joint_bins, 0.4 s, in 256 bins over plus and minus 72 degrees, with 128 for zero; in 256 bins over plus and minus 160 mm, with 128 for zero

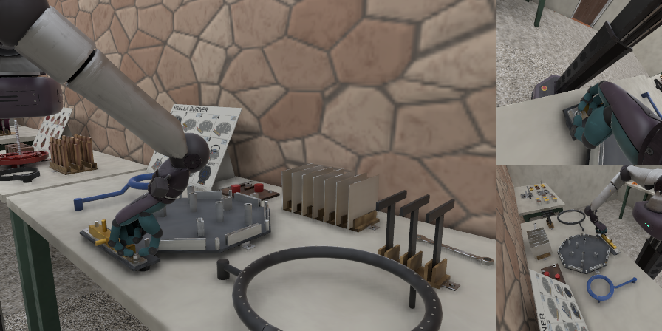R joints 83 92 48 89 110 -79 28, 256 -267 846, 0 0 -100, -87 50 0, 3, tips 18 33 106, 18 58 109, 7 43 66, -10 41 59, -22 40 54. Torso joints 889. Base. Camera 157 -1024 1189, 41 89 -22, 91 -42 -2

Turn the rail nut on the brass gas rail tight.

114 119 115 152 87 133 95 27 128 127 128 127 131 128 128 128 128 128 128 128 128 128 128 127 128 128 128
